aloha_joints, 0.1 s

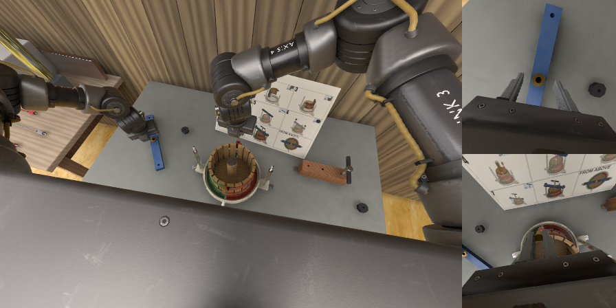R joints 99 -13 -115 97 -70 -10 29, 474 43 969, 30 -5 -95, -16 -99 0, 15. L joints 78 54 -123 98 -42 -30 -21, 488 445 812, 28 16 -95, 49 -87 0, 60. Torso joints 821. Base. Camera 113 11 1497, 45 8 -89, 17 -99 0
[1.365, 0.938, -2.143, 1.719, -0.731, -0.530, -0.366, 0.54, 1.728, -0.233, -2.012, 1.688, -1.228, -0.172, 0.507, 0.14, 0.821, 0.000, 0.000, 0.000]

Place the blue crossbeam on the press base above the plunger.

[1.357, 0.936, -2.144, 1.710, -0.721, -0.529, -0.372, 0.54, 1.726, -0.242, -2.014, 1.675, -1.234, -0.158, 0.502, 0.00, 0.821, 0.000, 0.000, 0.000]
